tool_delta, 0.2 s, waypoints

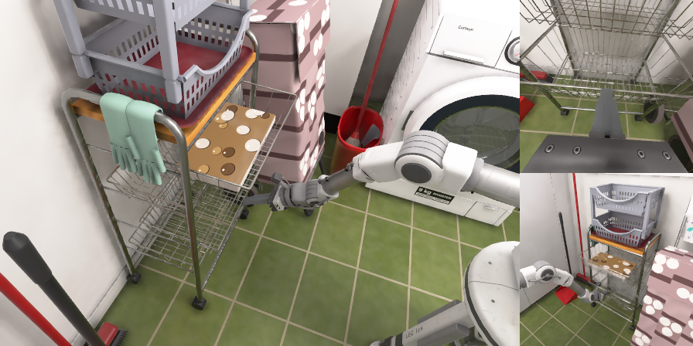R 26 855 694, -79 55 27, 33 0 94, 0. Camera 1258, 6 72 69, 100 -8 0

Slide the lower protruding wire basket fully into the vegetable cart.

R517500526500501500501
